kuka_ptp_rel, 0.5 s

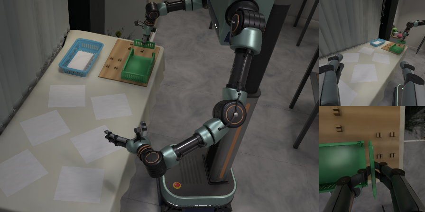R joints -18 40 97 28 -73 114, 351 -475 857, 10 -16 -98, -29 -95 13, 0, tips 0 -7 144, 12 6 146, -12 6 146. L joints 8 43 56 121 -86 -16, 490 381 1027, 38 -89 -23, -92 -40 1, 126, tips 0 75 145, 12 -74 147, -12 -74 147. Torso joints 873. Base. Camera 559 1332 2064, -14 -72 -68, -99 9 11

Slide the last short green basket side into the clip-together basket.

R: PTP_REL {A1 -0.02, A2 -0.74, A3 0.04, A4 -0.80, A5 0.01, A6 -0.49}
R: SET_index({index_x 0.0, index_y -1.5, index_z -0.6})
